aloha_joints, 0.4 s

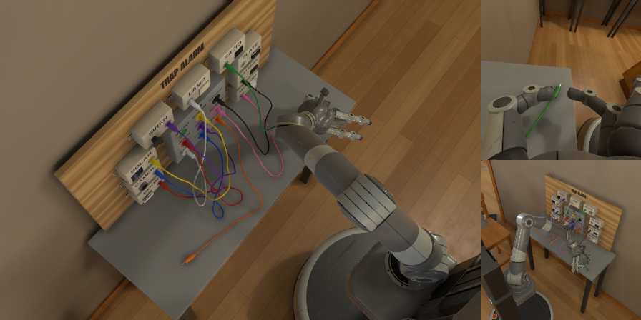R joints -39 33 -46 112 153 -59 37, 556 -213 60, 0 -82 -57, -99 -8 10, 22, tips 0 -24 158, 30 125 157, 0 21 160, -30 124 157. Torso joints 502. Base. Camera 234 574 1490, 26 -28 -92, -70 -71 3
[-0.686, 0.582, -0.811, 1.959, 2.666, -1.024, 0.644, 0.14, 0.000, -0.024, 0.158, 0.030, 0.125, 0.157, 0.000, 0.021, 0.160, -0.030, 0.124, 0.157, 0.502, 0.000, 0.000, 0.000]

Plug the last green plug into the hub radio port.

[-0.605, 0.663, -0.708, 1.839, 2.796, -1.201, 0.728, 0.14, 0.000, -0.024, 0.158, 0.030, 0.125, 0.157, 0.000, 0.021, 0.160, -0.030, 0.124, 0.158, 0.502, 0.000, 0.000, 0.000]
